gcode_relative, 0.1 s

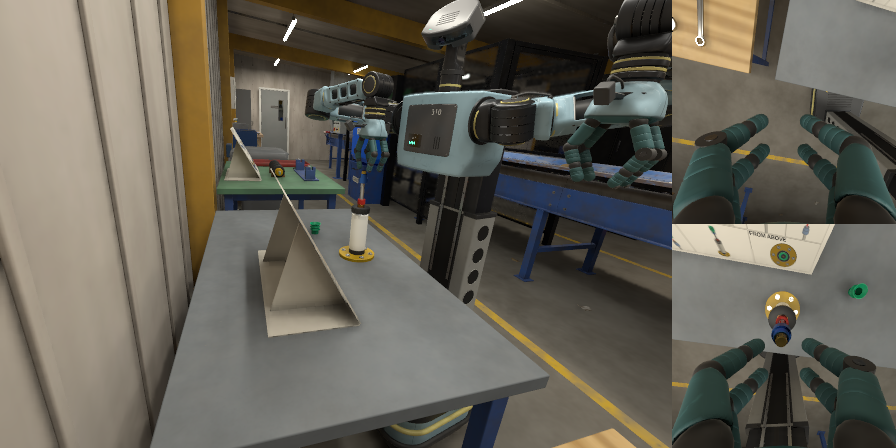R 286 -40 289, 0 -1 -100, -5 -100 1, 38, tips 18 -28 131, 19 26 131, -19 26 131, -19 -26 131. L 218 498 351, 0 0 -100, 0 -100 0, 32, tips 19 24 131, 19 -24 131, -19 -24 131, -19 24 131. Base. Camera 817 717 401, -47 -83 -31, -88 47 6

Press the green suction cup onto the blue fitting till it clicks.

T1 G91 G1 X4.1 Y-17.5 Z3.8 A0.0 B0.0 C-2.6 S46.0
